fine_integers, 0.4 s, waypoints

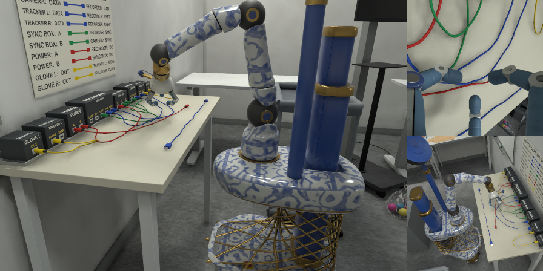R 469 -72 866, 21 -56 -80, -69 -67 29, 40, tips 0 -28 133, 24 14 133, -25 14 133. Base. Camera 74 1070 1156, 18 -92 -35, -98 -19 1
46923,-7224,86580,24359,-9052,5662,4035,0,-2812,13302,2405,1443,13280,-2474,1384,13299,0,0,0

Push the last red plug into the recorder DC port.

41398,-19049,84502,22029,-13758,3760,4068,0,-2830,13391,2374,1430,13280,-2455,1379,13293,6,-1,-1
